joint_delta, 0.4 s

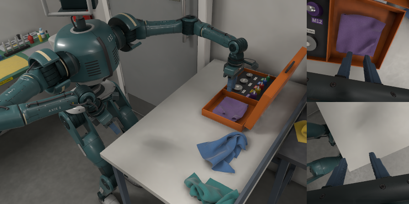R joints 105 66 -108 141 91 -62 -3, 306 -155 165, 8 33 -94, 97 -23 0, 50. L joints 84 53 -86 70 92 -87 17, 544 379 133, -1 -8 -100, 0 -100 8, 26. Torso joints 373. Base. Camera 968 -587 879, -55 56 -62, 76 64 -9

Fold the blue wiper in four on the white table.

R500500500500500500501500 L524491490557463472568500 B500500500
